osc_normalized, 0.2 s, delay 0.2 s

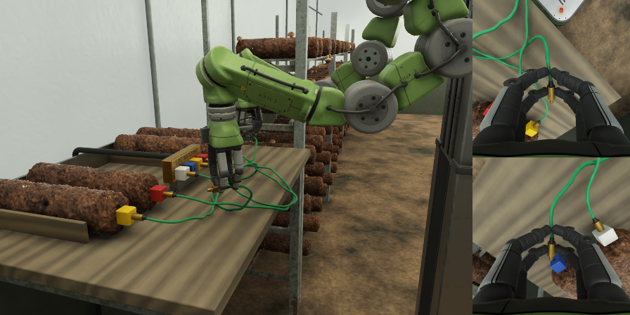R 523 -290 106, -3 3 -100, 63 77 0, 0, tips 19 -7 147, 18 9 148, -18 11 146, -18 -12 146. L 410 245 110, -3 -1 -100, -64 77 1, 0, tips 18 5 147, 18 -11 147, -18 -11 145, -18 12 146. Base. Camera 126 979 400, 32 -91 -28, -94 -33 -3

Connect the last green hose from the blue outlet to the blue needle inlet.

[-0.026, -0.063, 0.009, -0.001, 0.002, 0.206, 1.00, 0.000, 0.000, 0.000, 0.000, 0.000, 0.000, 0.000, 0.000, 0.000, 0.000, 0.000, 0.000, 0.000, -0.266, -0.002, 0.000, -0.003, -0.217, 1.00, 0.000, 0.000, 0.000, 0.000, 0.000, 0.000, 0.000, 0.000, 0.000, 0.000, 0.000, 0.000, 0.000, 0.000, 0.000]
